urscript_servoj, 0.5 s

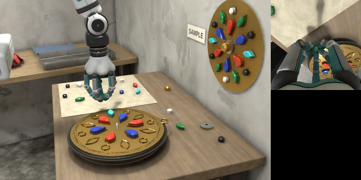R joints 3 26 132 1 21 86, 439 -15 78, 0 0 -100, 1 -100 0, 18, tips 0 -19 147, 18 -5 147, 8 11 146, -10 16 147, -18 -6 147. Torso joints 748. Base. Camera 258 -916 470, 30 88 -38, 94 -33 -3
servoj([0.0457, 0.4596, 2.3043, 0.0125, 0.3725, 1.5056])
rq_move(226)
set_thumb([0.000, -0.019, 0.147])
set_index([0.018, -0.005, 0.147])
set_middle([0.008, 0.011, 0.146])
set_ring([-0.010, 0.016, 0.147])
set_little([-0.018, -0.006, 0.147])
set_torso([0.748])
set_base([0.000, 0.000, 0.0000])

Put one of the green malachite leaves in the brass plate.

servoj([0.2863, 0.5861, 2.0205, 0.0138, 0.5287, 1.3901])
rq_move(249)
set_thumb([0.000, -0.012, 0.144])
set_index([0.011, -0.004, 0.143])
set_middle([0.004, 0.006, 0.143])
set_ring([-0.007, 0.009, 0.143])
set_little([-0.011, -0.003, 0.143])
set_base([0.000, 0.000, -0.0001])
